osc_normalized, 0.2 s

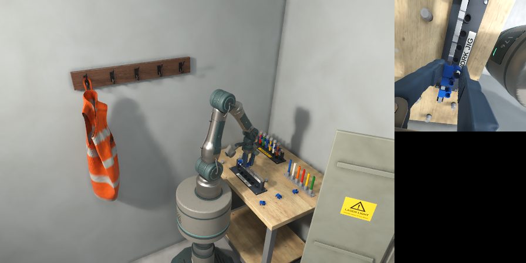R 331 121 109, -6 -1 -100, -98 -17 6, 32. Base. Camera -415 -1244 1218, 25 84 -49, 96 -29 0

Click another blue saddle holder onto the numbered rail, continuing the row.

[0.004, 0.009, -0.043, -0.009, 0.017, -0.014, 0.99, 0.000, 0.000, 0.000]
